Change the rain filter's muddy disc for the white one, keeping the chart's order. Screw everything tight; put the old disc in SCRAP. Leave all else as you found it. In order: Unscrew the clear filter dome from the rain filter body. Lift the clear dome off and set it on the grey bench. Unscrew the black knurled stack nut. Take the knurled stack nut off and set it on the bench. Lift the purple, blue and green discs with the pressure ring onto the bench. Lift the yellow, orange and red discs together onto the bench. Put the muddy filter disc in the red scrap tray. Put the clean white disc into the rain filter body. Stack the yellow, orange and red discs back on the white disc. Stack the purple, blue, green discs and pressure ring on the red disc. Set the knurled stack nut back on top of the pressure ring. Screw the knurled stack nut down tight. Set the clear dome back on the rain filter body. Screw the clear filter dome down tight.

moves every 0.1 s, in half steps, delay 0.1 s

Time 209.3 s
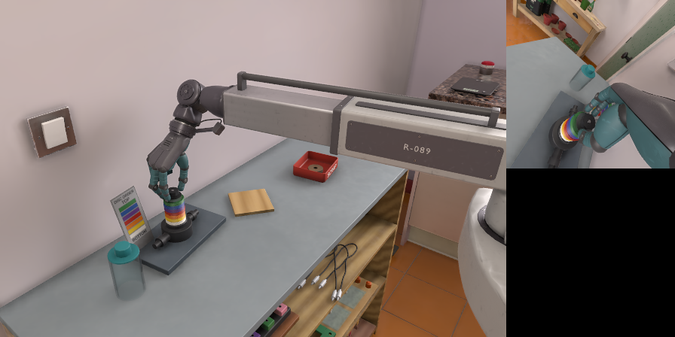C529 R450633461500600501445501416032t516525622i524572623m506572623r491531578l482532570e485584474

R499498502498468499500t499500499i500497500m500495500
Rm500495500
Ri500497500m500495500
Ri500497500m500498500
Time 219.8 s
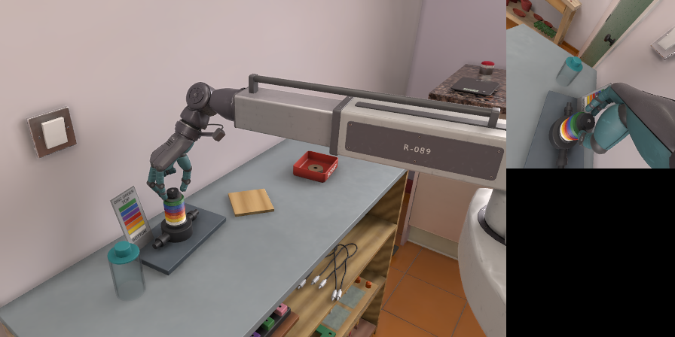C529 R450633462500600501423501436037t515522622i523573623m507574623r491531578l482532570e491584469

R499500502496422498500t500505500i500495500m500495500
R500500500496456498500t500505500i500495500m500495500
R500498500t500500499i500495500m500495500
R498498499498506499500i500494500m500495500
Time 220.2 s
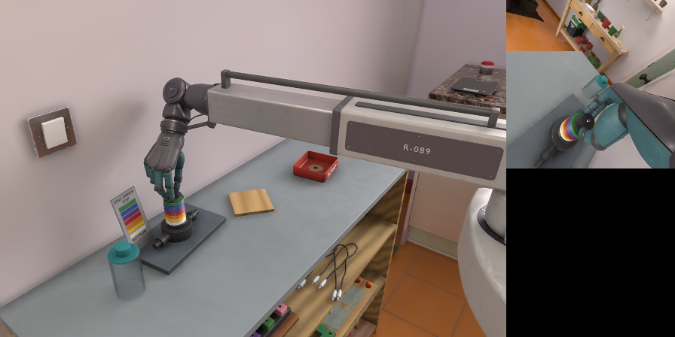C529 R450633462499600501470500405025t515527623i523567623m507568623r491531578l482532571e478584477

R500500500498530499500t500504499i500498500m500499500
R501500503500552500500t501510498i500498499m500498499r500500498l501500499
R501500503501572498500t502515496i499497499m499496498r500499496l501499496
R499500502500586500500t503515496i499494499m499493497l502499496
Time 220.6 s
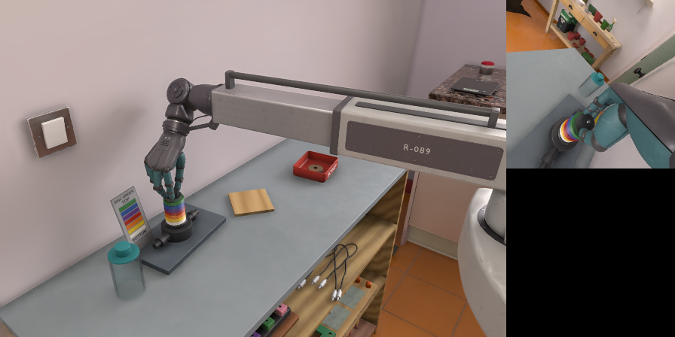C529 R450633462500600500453500412023t514527622i524565623m507566623r491531578l482532570e482584476

R500498500500594500500t504513496r500499496l502499496
R500498500502592501500r500499496l502500496
R499498502501568503500t506512497r500499496l501499496
R500498500501538503500r500499496l501499496
